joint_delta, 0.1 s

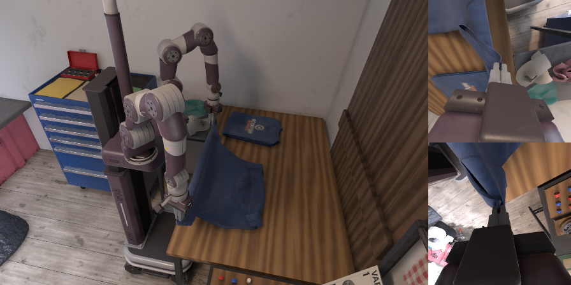R joints 36 25 24 133 -7 -2 -99, 252 -327 973, 0 0 -100, 94 -34 0, 5. L joints 36 4 53 116 1 8 -152, 248 324 975, 0 0 -100, -91 42 0, 5. Torso joints 823. Base. Camera 476 -926 1865, -13 76 -64, 98 19 3

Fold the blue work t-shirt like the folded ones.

R501493502500503505496495 L503497498504487502510502 B500500500
